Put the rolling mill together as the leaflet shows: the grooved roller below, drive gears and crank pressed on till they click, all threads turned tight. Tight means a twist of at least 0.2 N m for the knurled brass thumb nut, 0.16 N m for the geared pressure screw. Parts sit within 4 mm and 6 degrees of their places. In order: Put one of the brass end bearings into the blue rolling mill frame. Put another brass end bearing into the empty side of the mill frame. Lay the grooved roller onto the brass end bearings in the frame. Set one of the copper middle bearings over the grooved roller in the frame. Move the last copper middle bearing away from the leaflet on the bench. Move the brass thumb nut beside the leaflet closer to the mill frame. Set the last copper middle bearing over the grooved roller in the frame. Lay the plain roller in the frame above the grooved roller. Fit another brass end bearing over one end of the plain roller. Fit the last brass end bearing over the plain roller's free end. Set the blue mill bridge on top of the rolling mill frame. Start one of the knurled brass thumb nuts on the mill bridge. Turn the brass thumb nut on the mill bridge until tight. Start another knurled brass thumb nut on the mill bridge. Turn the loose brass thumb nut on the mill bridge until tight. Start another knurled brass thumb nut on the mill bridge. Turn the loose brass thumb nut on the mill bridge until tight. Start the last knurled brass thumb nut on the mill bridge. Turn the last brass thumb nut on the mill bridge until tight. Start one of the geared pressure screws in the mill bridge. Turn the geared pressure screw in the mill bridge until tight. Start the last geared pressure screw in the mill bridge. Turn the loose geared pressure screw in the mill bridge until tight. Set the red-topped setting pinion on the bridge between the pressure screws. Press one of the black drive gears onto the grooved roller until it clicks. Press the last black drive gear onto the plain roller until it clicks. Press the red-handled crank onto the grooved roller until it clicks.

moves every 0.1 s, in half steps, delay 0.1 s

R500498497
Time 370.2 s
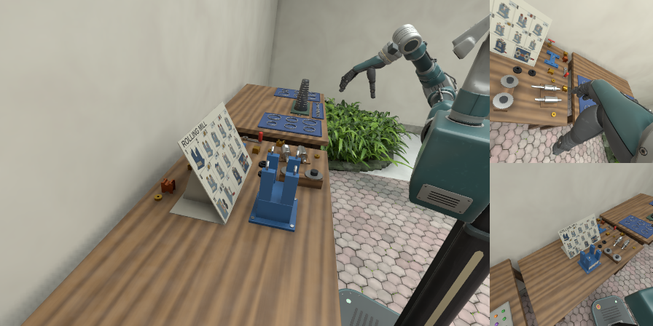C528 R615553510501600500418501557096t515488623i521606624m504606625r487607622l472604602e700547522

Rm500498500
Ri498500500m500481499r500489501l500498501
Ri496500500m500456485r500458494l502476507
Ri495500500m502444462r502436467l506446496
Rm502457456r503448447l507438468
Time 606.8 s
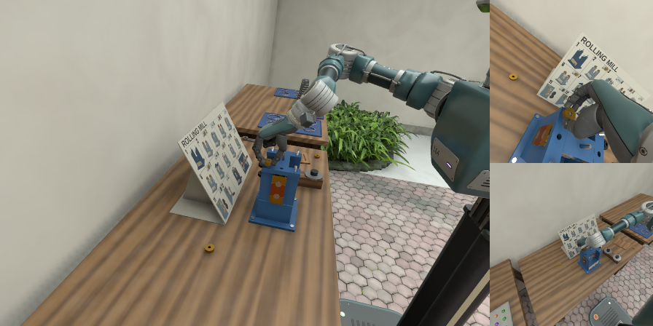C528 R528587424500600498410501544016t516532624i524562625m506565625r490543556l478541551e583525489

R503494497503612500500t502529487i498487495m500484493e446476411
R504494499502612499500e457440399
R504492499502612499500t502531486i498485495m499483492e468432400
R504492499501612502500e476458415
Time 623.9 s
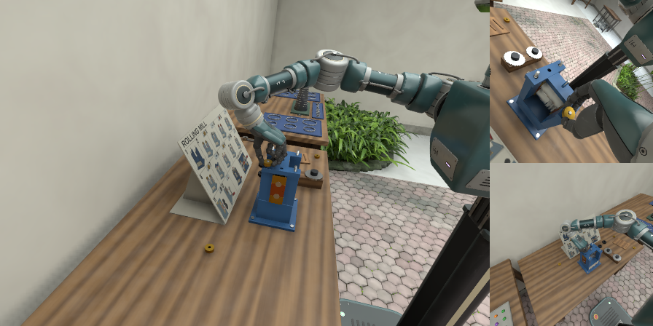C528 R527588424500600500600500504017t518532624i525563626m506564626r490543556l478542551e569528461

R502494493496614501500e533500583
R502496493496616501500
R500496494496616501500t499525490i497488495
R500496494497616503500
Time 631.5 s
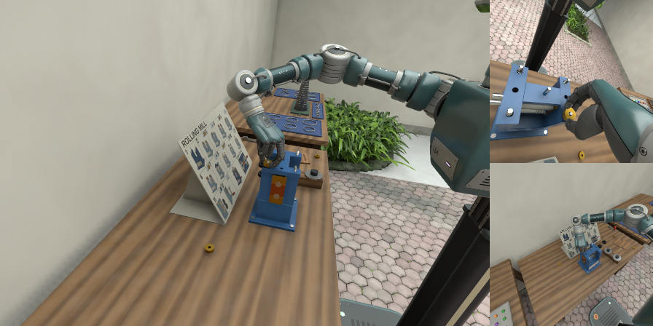C528 R528587425500600500574499432015t509532623i525560624m506565625r490543556l478542551e576525477

R499498487498538501500
R501498492498538501500i497487495m500487494
R506498498498534501500t514532485i497484494m500492496e518492530
R507500499498524501500m500497499
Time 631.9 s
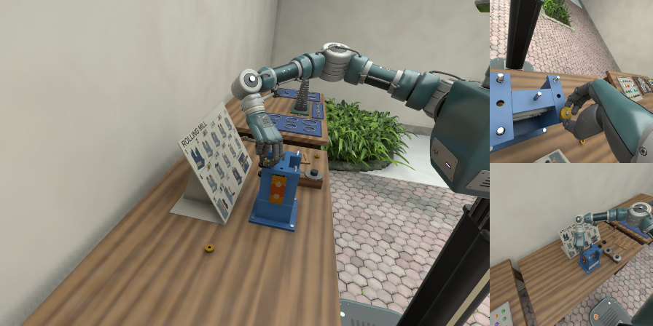C528 R527587424500600499555499416015t513531624i524564625m506558622r490543556l478542551e579523482

hold
hold
hold
R509500498501528502500
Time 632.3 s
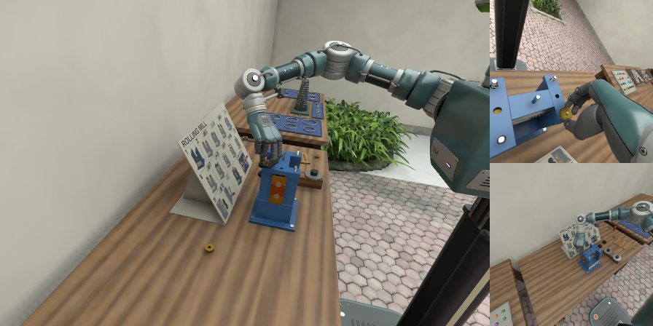C528 R527587424500600498551499414014t512532623i523564625m506558622r490543556l478542551e580523483

R510500499501550502500
R511500501500542500500
R511500498t517529486i498482493m500497499
R510502496500504500500
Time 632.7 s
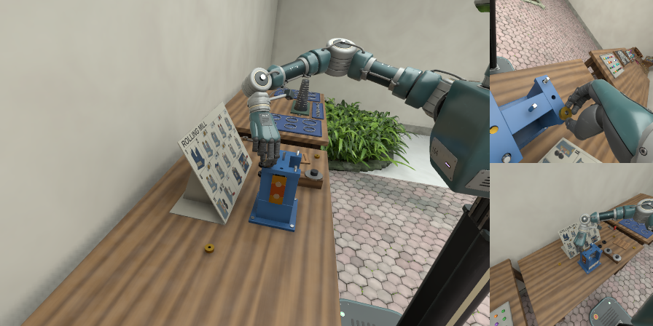C528 R527587424500600499529499404012t509534622i523564625m505559623r490543556l478542551e584521488

hold
Rt506525490i498485496m500490496
Rt505525490m500491496
R511510501502498499500t504516494i499494498m500497498r500499502l500499501
R510510502502496499500t503499500i500506501m500508501r500498506l501498505
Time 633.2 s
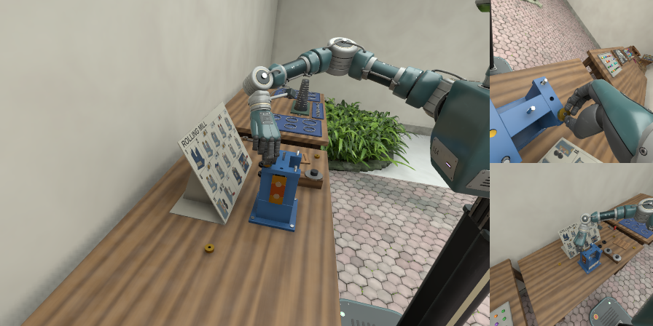C528 R527586424499600498528498404005t513536622i523558624m506556623r490543556l478542551e584521489

R510510502502494499500t502487502i501513502m501515503r501497507
R508510501500490500500t503484502i502514502m501515503r500499507l501499507
R506508500501480502500t504482503i502515502
R501508502501468502500t506482502i500505500m500503500r500501503
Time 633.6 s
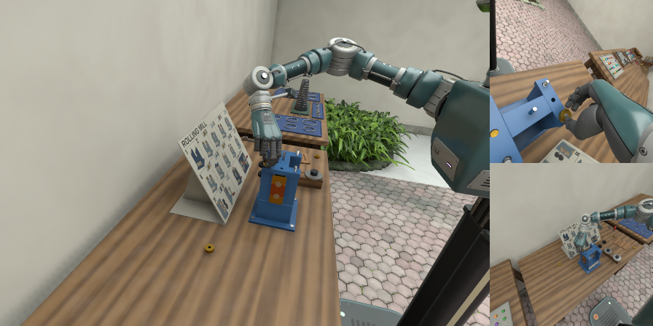C528 R528586423500600498531498405020t511533622i523568625m506569625r490540563l479539556e584521488

R500508503500450500500t505483502i499500500r500500502
R499500498500434500500t501498500i500498500
R499498496500424500500t499504500
R502502496501428502500t498506500
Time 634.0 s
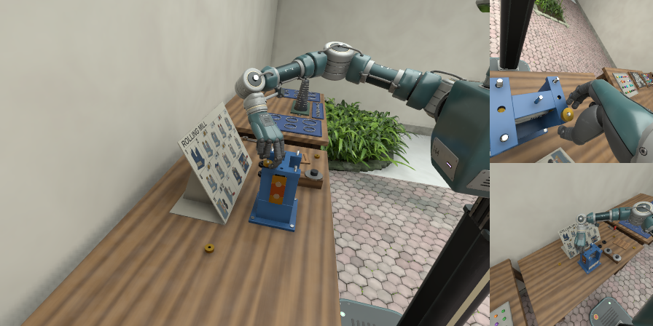C528 R528587424500600498560499420042t517515624i523572626m506572625r490540566l479539559e579524481

R503502497500454500500t499504500
R502500499500482500500t499502500
hold
R502500499501500502500
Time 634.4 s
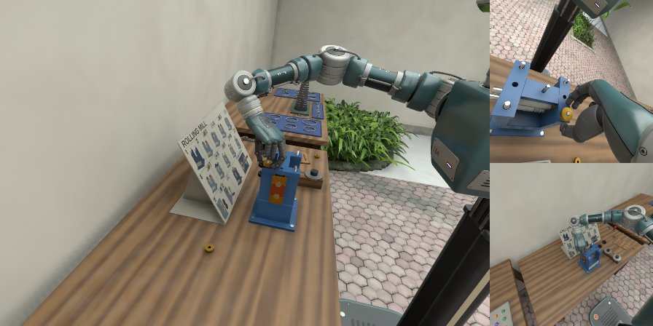C528 R528587424500600498583499445036t515521624i524572626m506572625r490540566l479539559e574526473

hold
hold
Rt500503500i500496500m500497500
Rt500508500i500491500m500491500
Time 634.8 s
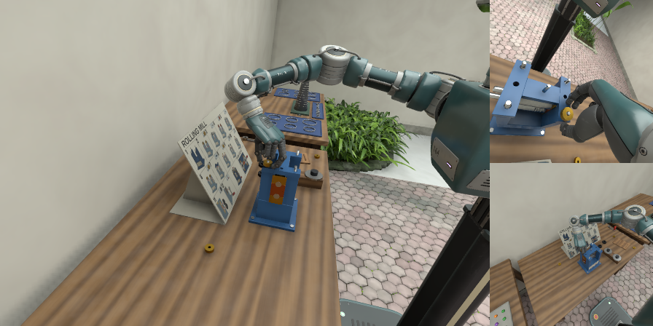C528 R527587424500600498583500445036t515521624i524572626m506572625r490540566l479539559e574526473

Rt500507500i500494500m500494500
Rt501511497i499494498m500495498r500500499l500500499
Rt502524492i498488496m499489495r500500497l500500498
Rt504536484i497481493m499483492
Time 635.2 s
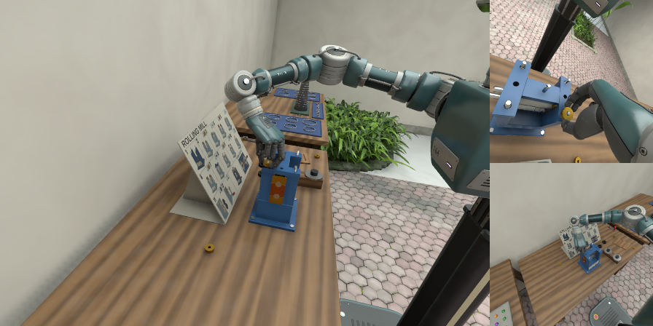C528 R527587424500600498583500445021t515529624i524565625m506565625r490540566l479539559e574526473

Rt505537483i497480493m499484493r500500497l501500497
R503498497500504500500t505533485m500486494r500500497
R503498497500512500500t504526489i498485495m500490496l501501498
R504498499500538500500t504525490r500500497l500501498e514494528
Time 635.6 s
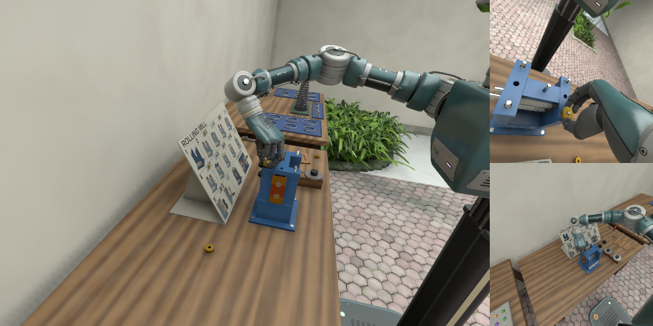C528 R527587424500600498583499444016t514532623i523564625m506562624r490540562l479540556e574526473

R504500499500566500500l500500498
R504500499500584500500t506529488i497485495m499488495r500501497l500500498
R505500496500588500500t510532486i497484494m499485493r500501497l500501498
R502500496500586500500t514534485i497484494m499483492l500501498
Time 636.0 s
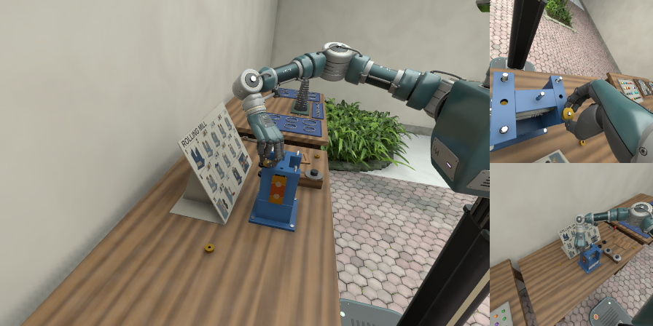C528 R528587425500600499555499417015t508532623i524562625m506564624r490540559l479540554e579524483

R503498497500580500500t517533485r500501498l500501498e545470548
R503498497500554500500t520530487m500485493
Rt516526489i496488495m500487494r500501499
Rt514517494i497489496m500490496r499502499
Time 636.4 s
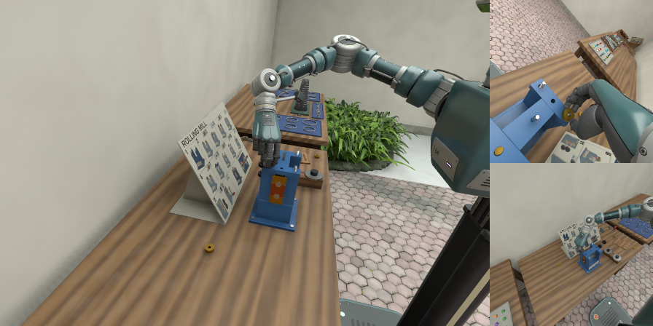C528 R528587424500600498507498400005t503541620i525560624m506561624r490541557l478541551e588518492

R506506500500500500500t512514495i498492497m499493497
Rt512512496i498493497m499494497
Rt512509498i498495498m499496498
Rt511506499i498496499m500498499
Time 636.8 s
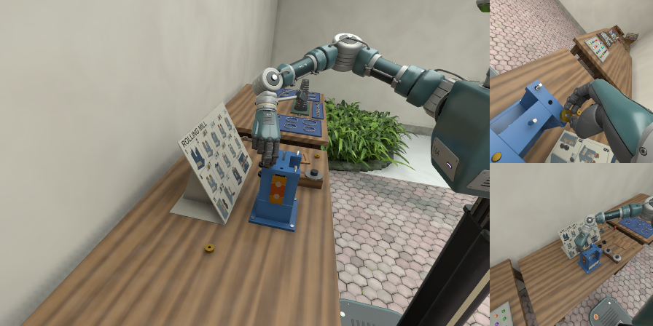C528 R528586424499600498504498400004t504540620i524560624m506559623r490543556l478542551e588518493

R506504500t510499501i499500500m500502500r500499502l500499501
Rt508488503i500508501m501510502r500498506l501499503
R506502500t507480504i500514501m501515502r500499506l501498507
Rt507478504i500514501r500499504l501499505
R506502500t510477504i500508501r500500502
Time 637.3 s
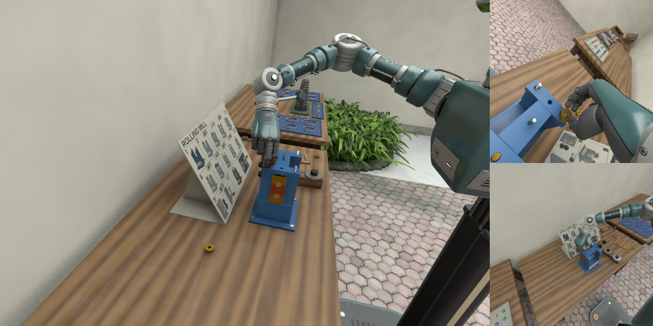C528 R527586424499600498504498400017t506536621i524568625m506568625r490541561l479540554e589518493

R502498499t507489501i500502500r500500502l500500502
R500490497t503498500r500500502
R502482496t500503500r500500502l500500502
R503470497r500500502
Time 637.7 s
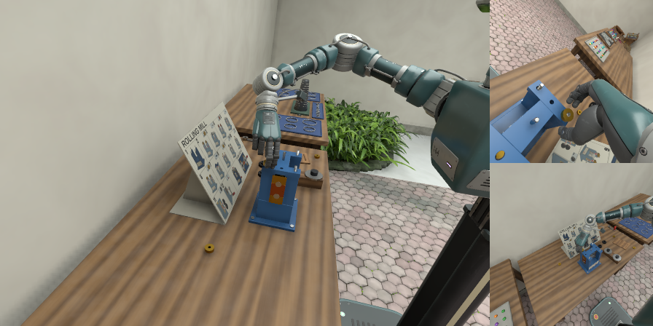C528 R528585424500600498504498400044t516516624i523575625m507575625r490541564l478539558e589517493

R507460502
R526452512r500499501
R551454525
R576470545r500499501
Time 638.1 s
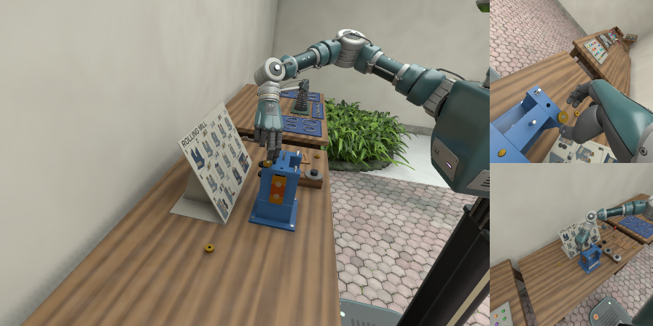C528 R531577426499600498505498400041t515518624i524575625m507575625r490541566l478539559e594513497

R592492560
R597510569
R593518573502496499500
R589526574502476499500
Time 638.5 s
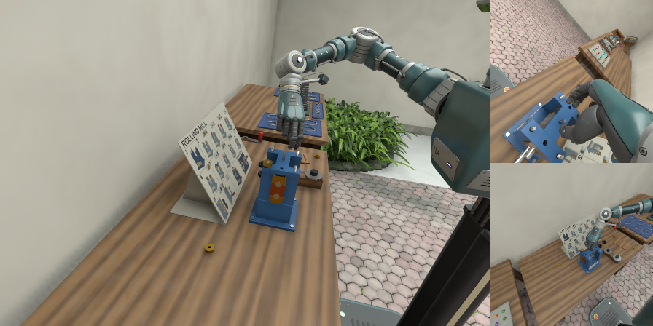C528 R547576437499600498504498400042t515518624i524575625m507575625r490540566l478539559e608513507

R581528575502452499500
R576532575500428497500e527528519
R569530573500412497500e511518509
R564532574500406497500e501516504
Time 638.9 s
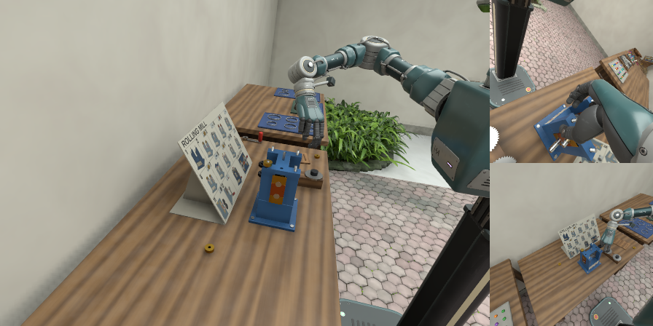C528 R564581453499600498533499406042t515518624i524575625m507575625r490540566l478539559e620519515

R561532576500404500500e500516503
R558534579500404497500e504514505
R557536580502404499500e507512505
R553538582502404499500
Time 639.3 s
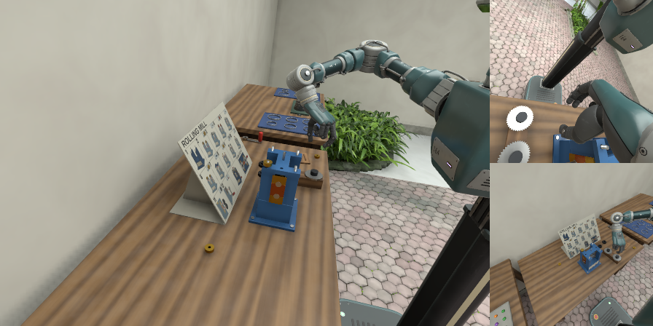C528 R576588469499600498584500445042t515518624i524575625m507575625r490540566l478539559e622522517

R550538581502404499500
R547538584502406499500
R544538584502406499500
R541540586502404499500e560518517
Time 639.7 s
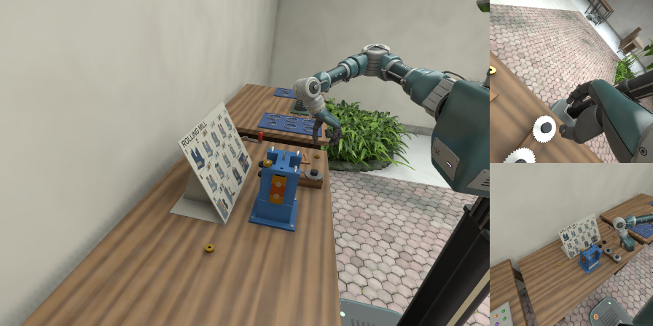C528 R586597486499600498600501508042t515518624i524575625m507575625r490540566l478539559e627525519

R539542588502404499500
R535542589502404499500
R534544587502406499500
R528546587500406500500
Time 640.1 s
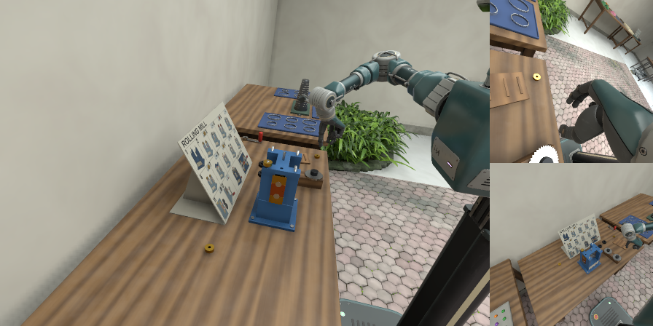C528 R595606506500600498567502574042t515518624i524575625m507575625r490540566l478539559e649533523

R527546588500406500500
R525546592503404500500e649546476
R522548592503404500500
R519546592503408500500
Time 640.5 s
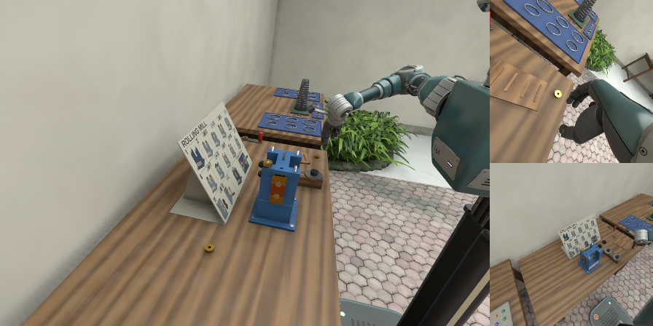C528 R599615521500600497516503599042t515518624i524575625m507575625r490540566l478539559e670541521

R513546584501412502500
R507542568501428502500
R502536548501446502500e528500486
R498520525503470503500e513500494
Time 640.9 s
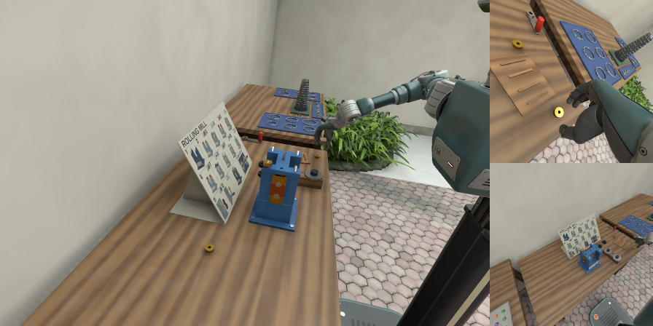C528 R602624538501600498458502591042t515518624i524575625m507575625r490540566l478539559e688542514

R501506510503488503500e507500496
hold
R502500499500500500500
hold
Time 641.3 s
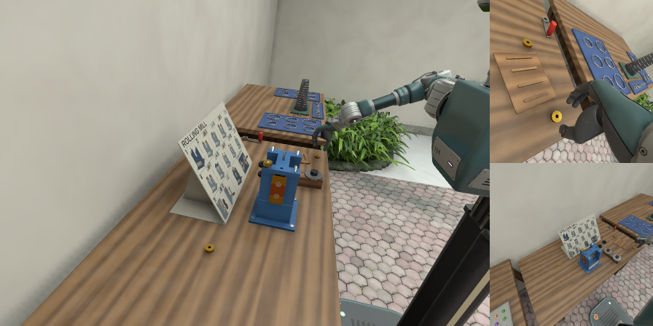C528 R602626542500600500446500584042t515518624i524575625m507575625r490540566l478539559e690542513

R499500498
R499502498
R497518497
R495534494502498499500
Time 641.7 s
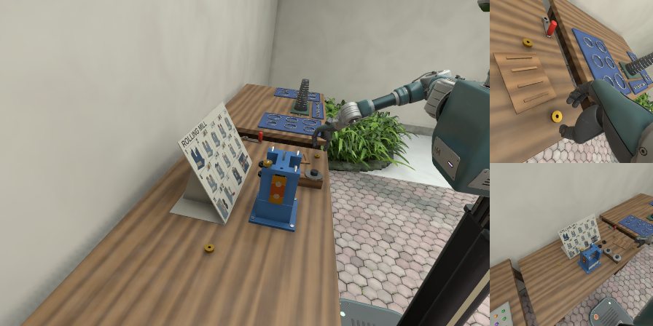C528 R602627542500600499446500584042t515518624i524575625m507575625r490540566l478539559e690542513

R493542495
R495542497e465492517
R497536497501500502500e463490516
R499530496e469490514
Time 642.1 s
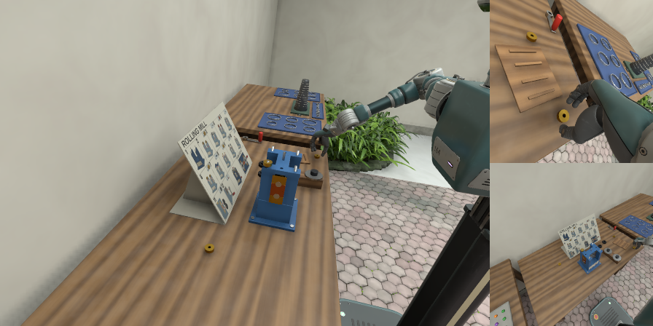C528 R601635541500600500446501584042t515518624i524575625m507575625r490540566l478539559e684541516

R500516497e478494508
Re490498504
hold
hold
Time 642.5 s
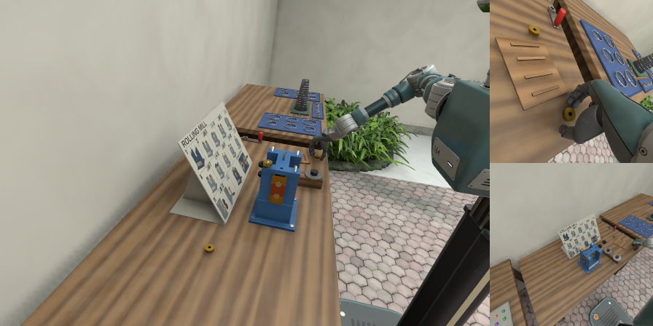C528 R601639541500600500446500584042t515518624i524575625m507575625r490540566l478539559e680539518

hold
hold
hold
R499498498
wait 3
Rt500503500i500497500m500497500
Rt500509500i500492500m500492500
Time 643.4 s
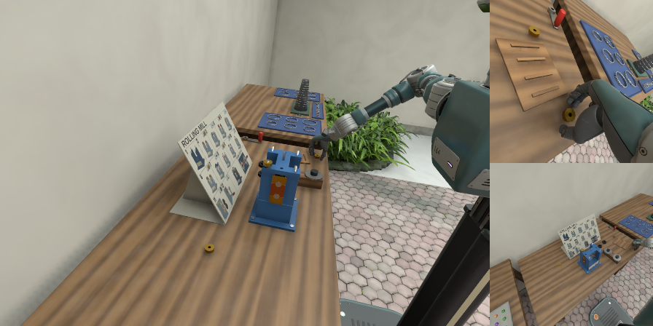C528 R600639541500600500446500584041t515518624i524575625m507575625r490540566l478539559e680539518

Rt500512500i500488500m500488500
Rt500506500i500495500m500495500
Rt500505499i500497499m499497499r500500499
Rt501511497i499495499m499495498r500500497l501500498
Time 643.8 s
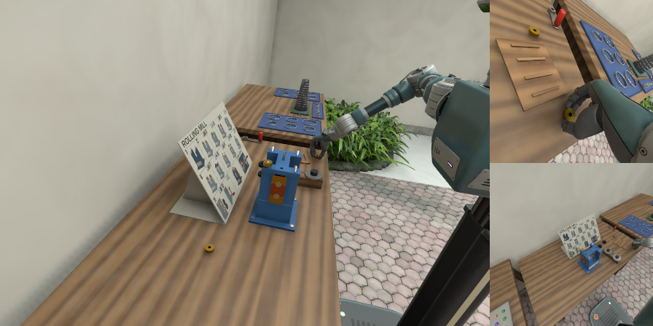C528 R600639541500600500446500584023t515527625i524565625m507566625r490540566l478539559e680539518

Rt501517495i499492498m499492497
Rt501514496m500492497r500500497l501500497
Rt500514496i499493498m500491497r500500497
R500492497t500508498i500496499m500493498l501500498
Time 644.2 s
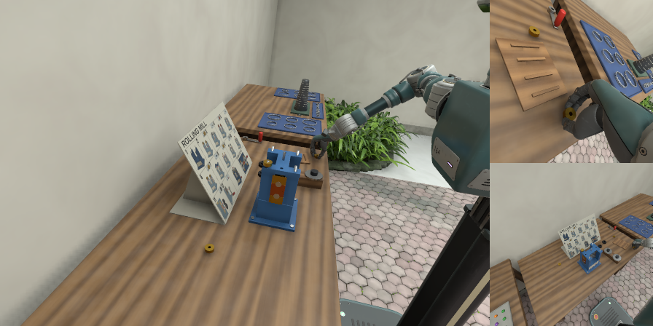C528 R600639541500600500446500584018t516531624i523563625m506565625r490540563l479540557e680539518

R500484497r500500497l500500498
R502474499m500494498l500500498
R502468499t499509497r500501497l500500498
R502464499
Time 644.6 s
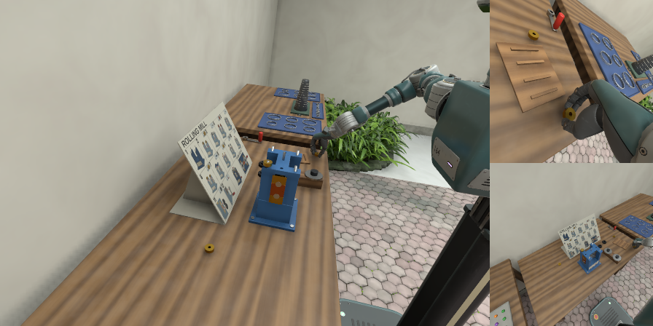C528 R600635541500600500446500584018t516530624i524562625m506565625r490540560l479540554e683539517

R500466497r500501497l500501498
R500478497t500510497r500501498
Rt500512497i499496499m500493498
Rt500514496i499495498m500492497r500501499l500501499
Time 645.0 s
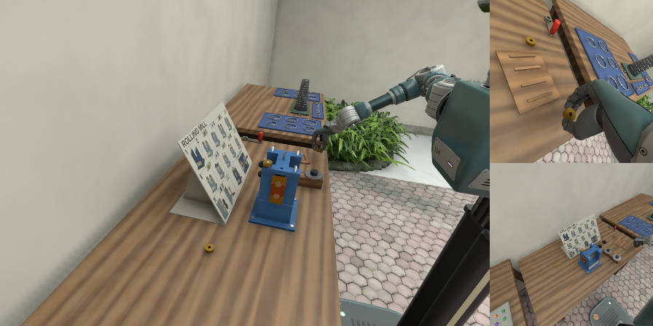C528 R600630541500600500446500584018t515530624i524562625m506565625r490541557l478541552e685538516

Rm500491497r500501499
R499496496t500515496i499493498m499490496l500501499
R495484486r499501499
R490468474
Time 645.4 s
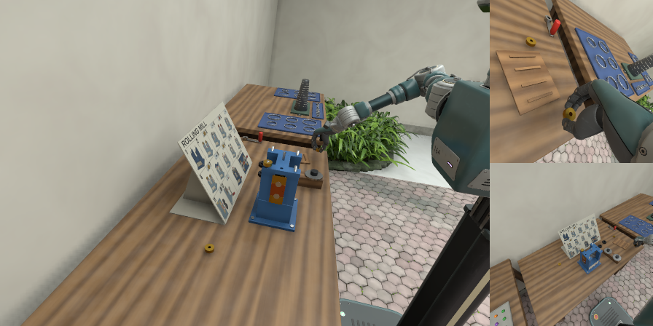C528 R600630541500600500446500584017t515531624i524562624m506565625r490542556l478542551e685538516

R482450458
R473436444e507504496
R466426431e498506501
R464422425500498500500e493506504
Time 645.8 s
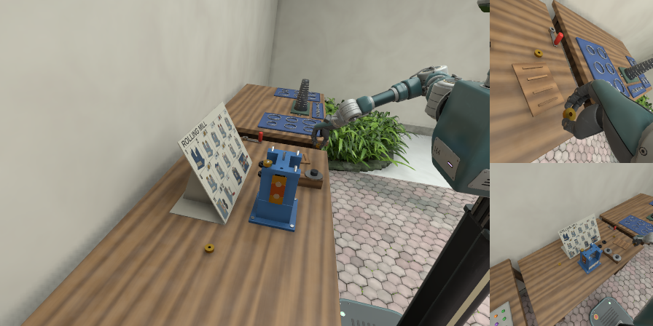C528 R596619532500600500446500584017t515531624i524561625m506565625r489542556l478542551e686538515

R462422419500486500500
R460424418500472500500
R459428416499458498500
R459432414497450500500
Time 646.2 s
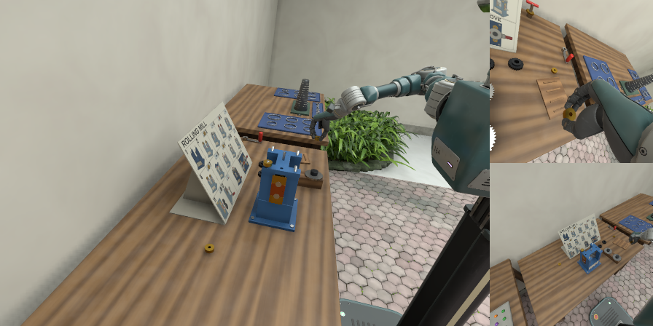C528 R588603516500600501435499576017t515531624i524561625m506565625r489542556l478542551e684539516

R456434411498444501500
R455438409500444503500
R455442406498444501500
R454446405498444501500
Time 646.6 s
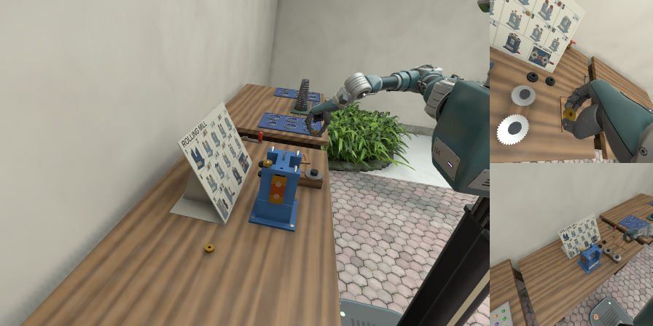C528 R579589496499600500409499542017t515531624i524561625m506565625r489542556l478542551e677538519

R453452403500442500500
R452456399500444500500
R450462397498444501500
R452470396498444501500
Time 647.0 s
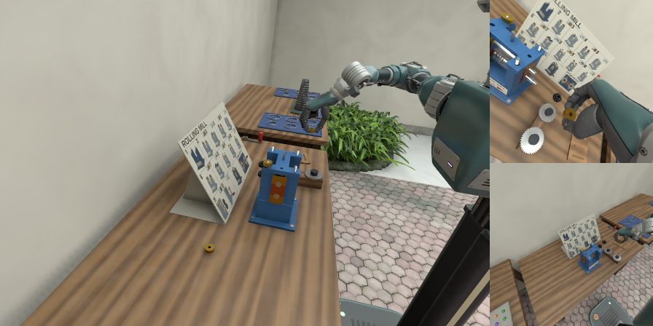C528 R570581478499600500400499508017t515531624i524561625m506565625r489542556l478542551e666537522

R452480396500444503500
R452486396500444503500
R454500402500448500500
R461510412500454500500
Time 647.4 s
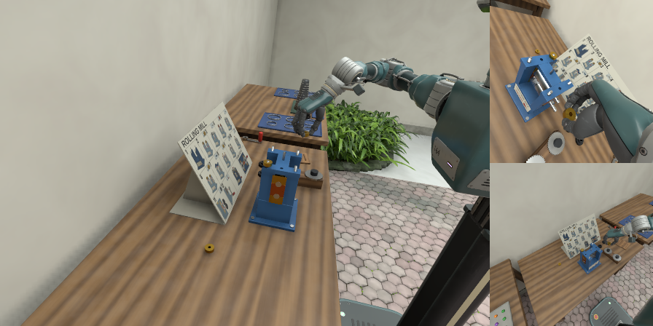C528 R560577458497600500405498468017t515531624i524561625m506565625r489542556l478542551e646536523

R471520433498464501500
R482522455498472501500
R493516477
Rt500510497i499497499m501493497r500501500
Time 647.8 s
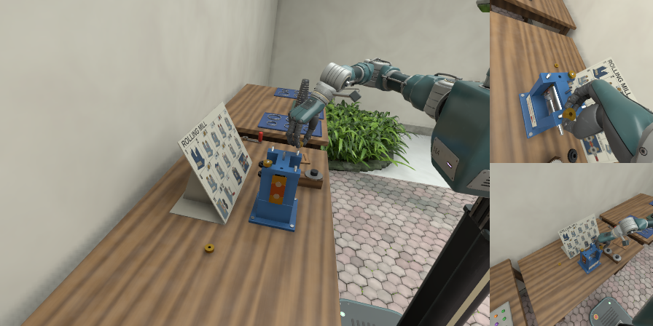C528 R554581445498600499416497446017t515531624i524561625m506565625r489542556l478542551e630537521

hold
hold
R503498497m500493498
R506498498
